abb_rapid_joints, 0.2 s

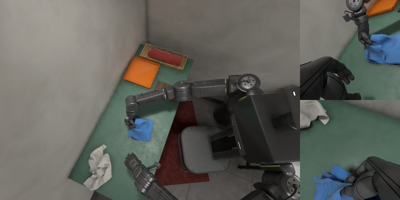R joints 66 12 -52 32 71 -75 44, 630 -111 831, -40 63 -67, 74 -21 -63, 0, tips 13 31 105, 18 42 105, 4 41 106, -11 38 102, -23 40 92. L joints 93 30 -101 73 103 -46 -11, 611 86 942, -1 0 -100, -65 76 0, 27, tips 13 -20 104, 18 -59 105, 4 -59 105, -11 -59 102, -24 -60 92. Torso joints 675. Base. Camera 533 107 1783, -2 -39 -92, -100 6 -1
T_ROB_R: MoveAbsJ [66.0,12.5,-51.6,32.2,71.2,-75.2,44.1], vmax, fine, tool0;
T_ROB_R: g_MoveTo 0.0;
T_ROB_R: Set_thumb [13.5,31.3,105.3];
T_ROB_R: Set_index [18.1,41.6,105.3];
T_ROB_R: Set_middle [3.6,41.3,106.4];
T_ROB_R: Set_ring [-10.6,38.3,102.4];
T_ROB_R: Set_little [-23.3,40.0,91.7];
T_ROB_L: MoveAbsJ [92.9,30.2,-101.4,72.9,103.2,-45.8,-11.0], vmax, fine, tool0;
T_ROB_L: g_MoveTo 26.7;
T_ROB_L: Set_thumb [12.7,-19.9,104.2];
T_ROB_L: Set_index [17.6,-59.3,105.3];
T_ROB_L: Set_middle [3.7,-59.0,105.0];
T_ROB_L: Set_ring [-10.7,-58.9,102.1];
T_ROB_L: Set_little [-23.7,-60.5,91.7];
Set_torso [675.3];
Set_base [0.0,0.0,0.0];

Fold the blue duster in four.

T_ROB_R: MoveAbsJ [66.1,12.5,-51.8,31.8,71.5,-75.1,44.2], vmax, fine, tool0;
T_ROB_R: Set_thumb [15.2,55.6,95.4];
T_ROB_R: Set_index [16.5,27.9,99.4];
T_ROB_R: Set_middle [4.0,33.8,102.0];
T_ROB_R: Set_ring [-10.5,38.7,102.3];
T_ROB_R: Set_little [-23.3,40.5,91.7];
T_ROB_L: MoveAbsJ [92.9,30.3,-101.4,73.0,103.2,-45.9,-10.9], vmax, fine, tool0;
T_ROB_L: Set_thumb [12.8,-19.6,104.2];
T_ROB_L: Set_index [17.6,-59.4,105.3];
T_ROB_L: Set_middle [3.8,-59.7,105.1];
T_ROB_L: Set_ring [-10.6,-58.9,102.3];
T_ROB_L: Set_little [-23.3,-60.8,91.9];
Set_base [0.0,-0.1,0.0];
